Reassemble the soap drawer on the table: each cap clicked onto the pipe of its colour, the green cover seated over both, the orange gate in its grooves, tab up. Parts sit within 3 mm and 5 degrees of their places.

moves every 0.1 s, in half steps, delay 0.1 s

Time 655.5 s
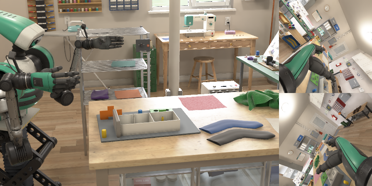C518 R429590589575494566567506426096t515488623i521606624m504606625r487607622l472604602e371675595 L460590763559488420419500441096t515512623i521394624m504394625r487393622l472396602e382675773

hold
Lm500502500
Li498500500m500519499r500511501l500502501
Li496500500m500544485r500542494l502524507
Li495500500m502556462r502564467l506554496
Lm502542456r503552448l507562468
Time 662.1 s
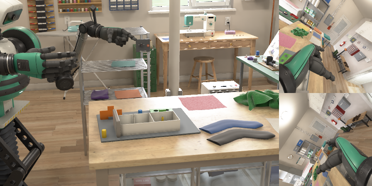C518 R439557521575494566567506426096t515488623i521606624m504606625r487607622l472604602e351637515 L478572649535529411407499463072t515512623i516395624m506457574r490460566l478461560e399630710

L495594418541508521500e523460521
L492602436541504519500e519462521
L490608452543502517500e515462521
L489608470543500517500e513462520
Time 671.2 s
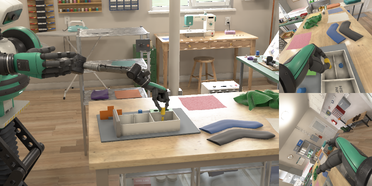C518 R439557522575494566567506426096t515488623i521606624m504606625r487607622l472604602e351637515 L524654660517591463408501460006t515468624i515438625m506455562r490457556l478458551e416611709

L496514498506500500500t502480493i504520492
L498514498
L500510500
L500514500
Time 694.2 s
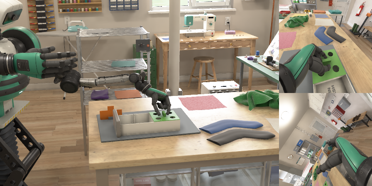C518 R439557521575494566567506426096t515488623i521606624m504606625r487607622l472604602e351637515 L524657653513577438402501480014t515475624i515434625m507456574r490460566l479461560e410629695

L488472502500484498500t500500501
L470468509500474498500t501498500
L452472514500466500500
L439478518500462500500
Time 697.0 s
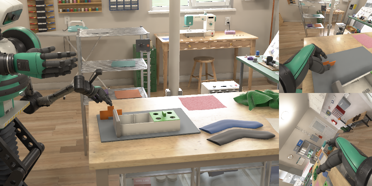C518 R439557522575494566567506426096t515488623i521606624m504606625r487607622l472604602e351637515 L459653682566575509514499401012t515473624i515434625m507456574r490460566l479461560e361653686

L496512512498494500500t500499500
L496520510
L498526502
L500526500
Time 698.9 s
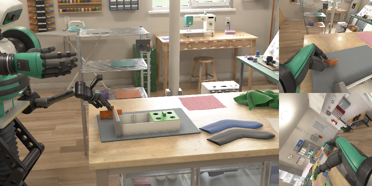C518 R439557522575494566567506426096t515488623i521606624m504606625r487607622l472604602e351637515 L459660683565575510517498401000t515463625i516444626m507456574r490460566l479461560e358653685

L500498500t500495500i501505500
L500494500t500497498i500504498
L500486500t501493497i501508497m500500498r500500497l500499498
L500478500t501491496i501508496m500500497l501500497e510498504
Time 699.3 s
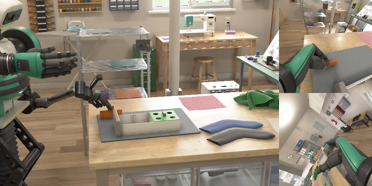C518 R439557522575494566567506426096t515488623i521606624m504606625r487607622l472604602e351637515 L459659683565575510517498401000t515461625i517447626m507456574r490460566l479461560e358653685

L500474500500502500500t501489496i501505497m500500497r500500497e512498508
L504468498500514500500t501490497i501504498m500500497r500500497l501500497
L508462494500528502500i500503498m500500497r500500497
L516458487502536502500
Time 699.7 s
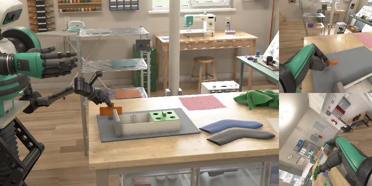C518 R439557521575494566567506426096t515488623i521606624m504606625r487607622l472604602e351637515 L459654683566575508513498401000t515463625i517450625m507456570r490460563l479461557e360653687

L523460479502538502500i500503498m500500497r500500497l500500498
L531462473502538502500
L537466469502538502500i501503498m500500497r500499497l500500498e529492523
L539470467500540502500e533490523
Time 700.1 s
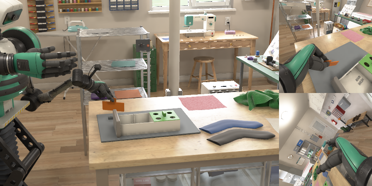C518 R439557522575494566567506426096t515488623i521606624m504606625r487607622l472604602e351637515 L465645677564576489483500401000t515463625i517450625m507456567r490460559l479461554e364651693

L539472465500540502500t502489497i501503498m500500497l500499498
L541476465500538502500i500503498r499499498
L541478463502538502500
L543482462500538500500i500503498m500499499r500499499l500499499
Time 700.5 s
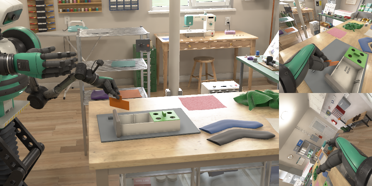C518 R439557522575494566567506426096t515488623i521606624m504606625r487607622l472604602e351637515 L473640669558577473456501410000t515463625i517450625m507456564r490459557l479460552e372649696

L543486462500538500500
L545490462500540502500i501503498r500498499l500499499e539484517
L545494462500540502500e541482517
L545498462500538502500
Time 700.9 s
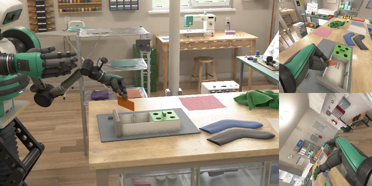C518 R439557521575494566567506426096t515488623i521606624m504606625r487607622l472604602e351636515 L482637660547578459432502426000t515462625i517449625m507455563r490457556l478459551e380646698

L543504464500538502500
L537512469502538502500
L529518477502538500500
L519520485500538500500
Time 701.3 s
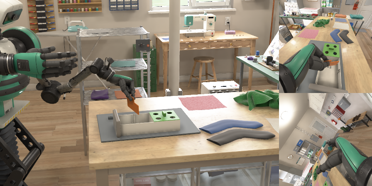C518 R439557521575494566567506426096t515488623i521606624m504606625r487607622l472604602e351637515 L489638652533579449415502448000t515462625i517449625m507455563r490457556l478459550e386643701

L512518494500536502500
L506514500500528502500
L504510502500518500500
L502506502498510500500
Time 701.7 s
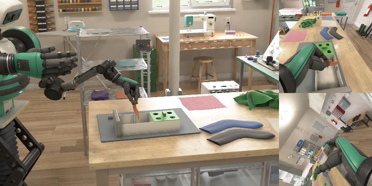C518 R439557522575494566567506426096t515488623i521606624m504606625r487607622l472604602e351637515 L491642650520580443405502469000t515462625i517449625m507455563r490457556l478459550e388641704

L500504500
L500502500500502500500
Lt503489496i500503498
hold
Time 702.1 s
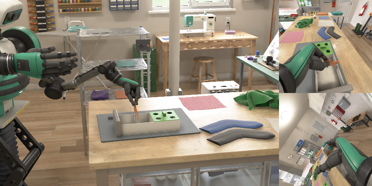C518 R439557522575494566567506426096t515488623i521606624m504606625r487607622l472604602e351637515 L491642650518580442404502473000t515462625i517449625m507455563r490457556l478459550e388640705

hold
L500502498498498506500
L500504496498498510500
L502504494498498510500
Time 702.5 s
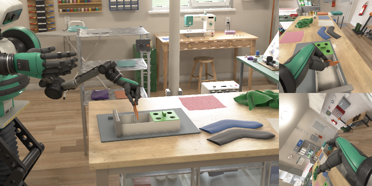C518 R439557522575494566567506426096t515488623i521606624m504606625r487607622l472604602e351637515 L491643650517580442404500472000t515462625i517449625m507455563r490457556l478459550e388640705

L502504494498498510500
L502506496
L500508500
L500510500
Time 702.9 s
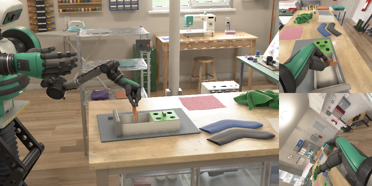C518 R439557521575494566567506426096t515488623i521606624m504606625r487607622l472604602e351637515 L492644649512580441404494471000t515462625i517449625m507455563r490457556l478459550e390640703

L500512500
L500510498
L500506496
L500502496
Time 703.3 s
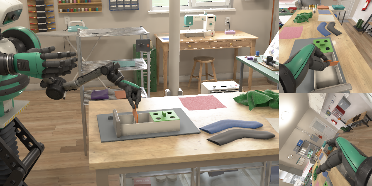C518 R439557522575494566567506426096t515488623i521606624m504606625r487607622l472604602e351637515 L492646649512580441404494471000t515462625i517449625m507455563r490457556l478459550e390640703

hold
hold
L500500500500504498500
L500502500498506496500
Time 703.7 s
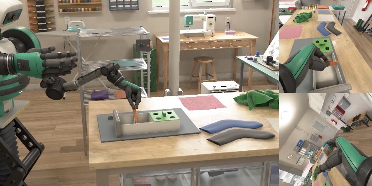C518 R439557522575494566567506426096t515488623i521606624m504606625r487607622l472604602e351637515 L492646648512580441404494472000t515462625i517449625m507455563r490457556l478459550e390641703

L498506502494504496500
L498508506490500496500
L498510508490500496500
L498510508490500498500
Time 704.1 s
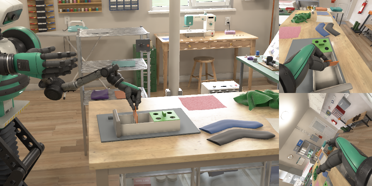C518 R439557522575494566567506426096t515488623i521606624m504606625r487607622l472604602e351637515 L491648649513576437403495474000t515462625i517449625m507455563r490457556l478459550e387642704

L498506506492500498500
hold
hold
hold
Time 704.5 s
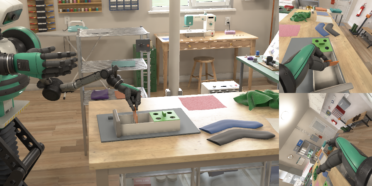C518 R439557522575494566567506426096t515488623i521606624m504606625r487607622l472604602e351637515 L491649649514574434403495474000t515462625i517449625m507455563r490457556l478459550e385642704

L500510500
L500522500
L500532500
L500532502
L498530502
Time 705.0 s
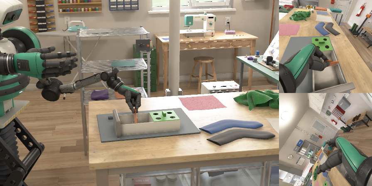C518 R439557522575494566567506426096t515488623i521606624m504606625r487607622l472604602e351637515 L491653649514574434403495475000t515462624i517449625m507455563r490457556l478459550e384643703

L498524500
L500518500
L500512500
hold
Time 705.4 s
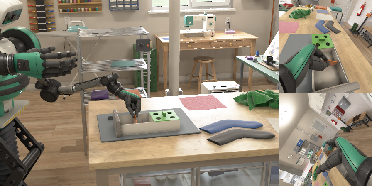C518 R439557522575494566567506426096t515488623i521606624m504606625r487607622l472604602e351637515 L491658650514574434403495475000t515462624i517449625m507455563r490457556l478459550e382644703

hold
Lt502491497i500502499
Lt501497499i500501500
Lt500501500i500499500
Lt500501500i500499500
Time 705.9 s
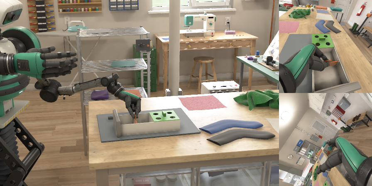C518 R439557522575494566567506426096t515488623i521606624m504606625r487607622l472604602e351637515 L491658649514574434403495474000t516463624i517449625m507455563r490457556l478459550e382644703

Lt500502500i500498501
Lt500502500i499497501
Lt500505500i499492501m500501502r500501501l500501501
Lt500510500i498486500m500501505r500501502l501503503
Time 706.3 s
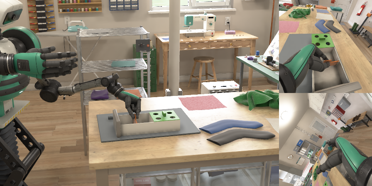C518 R439557522575494566567506426096t515488623i521606624m504606625r487607622l472604602e351637515 L491659649514574434403495474001t515466625i516445626m507455563r490457556l478459551e382644703

Lt500514500i499484499m500502507r500502506l500501504
Lt500513500i499484499m500501507r500501504l501501504
Lt500507500i500491499m500500505r500501507l501500506
Lt500501500m500499503
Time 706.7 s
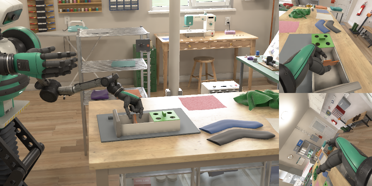C518 R439557522575494566567506426096t515488623i521606624m504606625r487607622l472604602e351637515 L491659649514574434403495474022t515480625i515428626m507457571r490459561l479461556e382644703

Lt500498500m500500502r500501504
Lm499500502
L500498500r500500501l500500501
L500486500
L498470500
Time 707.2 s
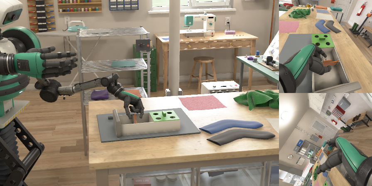C518 R439557522575494566567506426096t515488623i521606624m504606625r487607622l472604602e351637515 L491658649514574434403495474021t515478625i515428626m506457574r490460566l479461559e382644703

L488452502
L472440505
L450430508500500502500
L432426508
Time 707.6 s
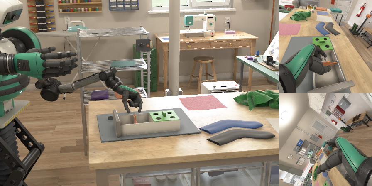C518 R439557522575494566567506426096t515488623i521606624m504606625r487607622l472604602e351637515 L489650650514574434404495474021t515478625i515428626m506457574r490460566l479461560e382643705

L422430511e463490537
L422440511
L436456508
L454470504
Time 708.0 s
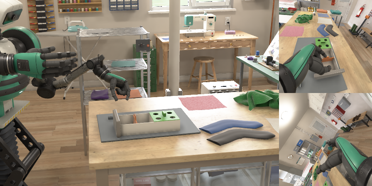C518 R439557522574494566567506426096t515488623i521606624m504606625r487607622l472604602e351637515 L474636653514574434404495473021t515478625i515428626m506457574r490460566l479461560e375641711

L472484503
L486492502498502500500
hold
hold
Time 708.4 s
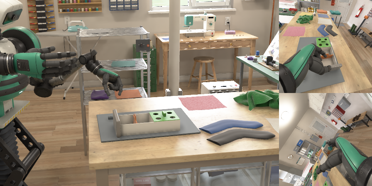C518 R439557521575494566567506426096t515488623i521606624m504606625r487607622l472604602e351637515 L466631654514574434404495474021t515478625i515428626m506457574r490460566l479461560e371641713

hold
hold
hold
hold
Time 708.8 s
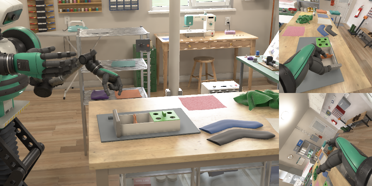C518 R439557522575494566567506426096t515488623i521606624m504606625r487607622l472604602e351637515 L466631654514573434404495474021t515478625i515428626m506457574r490460566l479461560e371641713

hold
hold
hold
hold
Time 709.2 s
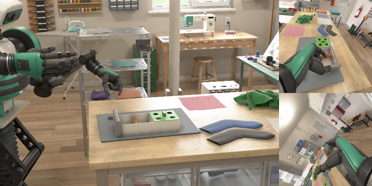C518 R439557522575494566567506426096t515488623i521606624m504606625r487607622l472604602e351637515 L467632654514573434404495474021t515478625i515428626m506457574r490460566l479461560e371640713

done
